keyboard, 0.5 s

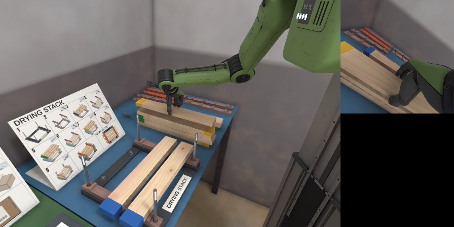R 28 473 867, 1 100 3, 47 -3 88, 52, tips 15 12 124, 24 79 126, 6 79 125, -10 42 56. Base. Camera 609, 1 50 87, 100 -3 0

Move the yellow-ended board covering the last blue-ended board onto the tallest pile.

> d1 f1 w1 x15 thumb -1 0 0 ring 0 1 0 B 0 0 -0.2
